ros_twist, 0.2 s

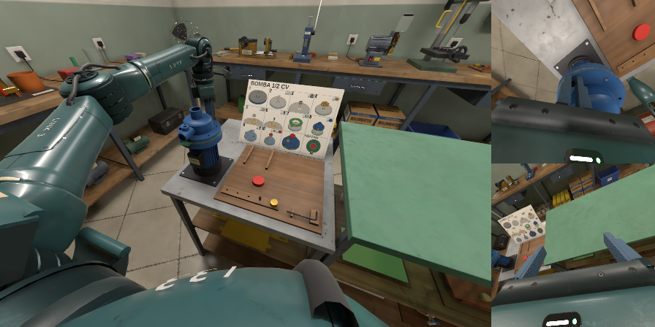R 214 -502 483, 86 4 -50, -4 -99 -14, 110. L 600 356 211, 0 -1 -100, -79 -62 1, 9. Base. Head 20 42. Camera 108 29 496, 69 26 -68, 35 -94 0

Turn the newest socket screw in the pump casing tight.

right_twist: {linear: {x: 0.000, y: 0.000, z: 0.000}, angular: {x: 0.00, y: 0.00, z: 0.00}}
right_gripper: {position: 0.110}
left_twist: {linear: {x: 0.003, y: 0.004, z: -0.003}, angular: {x: 0.02, y: 0.01, z: 0.54}}
left_gripper: {position: 0.000}
cmd_vel: {linear: {x: 0.000, y: 0.000}, angular: {z: 0.00}}
head: {pan: 0.00, tilt: 0.00}
